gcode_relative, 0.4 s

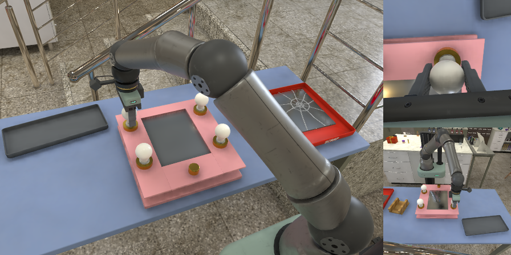R 607 264 969, -1 0 -100, 100 1 -1, 46. Base. Camera -72 414 1626, 62 -34 -71, -41 -91 8

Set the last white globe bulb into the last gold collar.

G91 G1 X-0.2 Y-0.1 Z-0.3 A0.1 B0.0 C-28.2 S59.7
